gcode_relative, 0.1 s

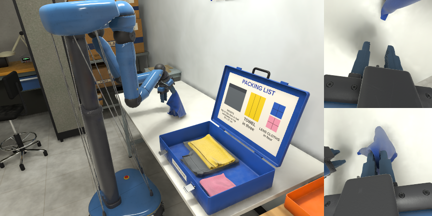R 469 -89 245, 50 6 -87, -2 -100 -8, 11. L 494 78 111, 0 0 -100, -94 -35 0, 30. Base. Camera -447 -1327 850, 49 76 -43, 82 -57 -7

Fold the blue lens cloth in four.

T1 G91 G1 X0.0 Y0.0 Z0.0 A0.0 B0.0 C0.0 S6.1
T2 G91 G1 X0.1 Y-1.4 Z-0.7 A0.0 B0.0 C-4.0 S30.4
